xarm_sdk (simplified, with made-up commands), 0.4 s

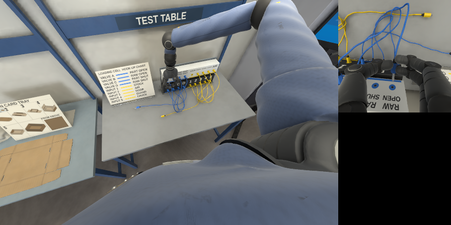R 774 -239 175, 1 -3 -100, -3 100 -3, 3, tips 0 -15 159, 15 9 161, -15 13 161. Base. Head -17 57. Camera 126 -27 850, 51 -16 -85, -29 -96 0
arm.set_servo_cartesian([774.4, -238.8, 175.4, -178.5, 0.6, -178.0])
arm.set_gripper_position(19)
arm.move_thumb(0.0, -14.7, 159.1)
arm.move_index(15.2, 9.5, 160.8)
arm.move_middle(-15.2, 12.9, 160.9)
base.move(0.0, 0.0, 0.0)
head.move(-17.1, 57.3)

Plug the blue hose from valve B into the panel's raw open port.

arm.set_servo_cartesian([783.6, -238.7, 167.4, -178.6, 1.2, -178.0])
arm.set_gripper_position(0)
arm.move_thumb(0.0, 7.2, 143.0)
arm.move_index(15.2, -8.1, 149.3)
arm.move_middle(-15.2, -6.4, 149.2)
head.move(-17.0, 57.3)
